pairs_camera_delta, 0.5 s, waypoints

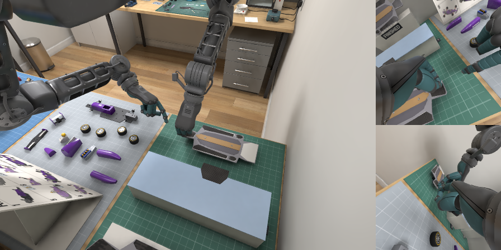R -145 -18 778, 3 94 35, 93 11 -36, 0, tips 33 78 95, 29 110 121, 6 40 64, -10 38 58. L -13 19 754, 2 48 88, 35 -82 44, 0, tips 15 -48 122, 16 -59 124, 6 -45 62, -10 -43 56. Base. Camera 1470, -2 -67 -74

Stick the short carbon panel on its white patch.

R: position x=+0 y=+0 z=+0 thumb thumb_x=+0 thumb_y=+0 thumb_z=+0 index index_x=+0 index_y=-1 index_z=+0 middle middle_x=+0 middle_y=+0 middle_z=+0 ring ring_x=+0 ring_y=+0 ring_z=+0 | L: position x=-1 y=+1 z=+3 rotation rx=-2.7 ry=+4.7 rz=-4.2 thumb thumb_x=+1 thumb_y=-8 thumb_z=-3 index index_x=+2 index_y=+11 index_z=-4 middle middle_x=+0 middle_y=+0 middle_z=+0 ring ring_x=+0 ring_y=+0 ring_z=+0 | base forward=+0 left=+0 turn_left=+0.0
